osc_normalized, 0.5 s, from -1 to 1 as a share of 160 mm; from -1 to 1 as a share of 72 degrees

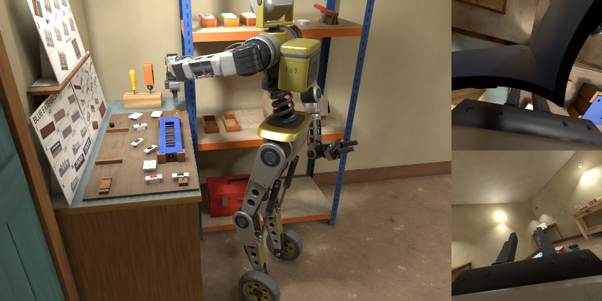R -292 -202 780, -84 22 49, 12 97 -22, 40. L 539 -26 903, 0 0 -100, -60 80 0, 21. Base. Camera -440 1300 1504, 41 -78 -47, -88 -47 -1

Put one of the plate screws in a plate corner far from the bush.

[0.000, 0.000, 0.000, 0.000, 0.000, 0.000, 0.27, -0.002, -0.004, -0.116, 0.000, 0.000, 0.000, 0.61, 0.000, 0.000, 0.000]
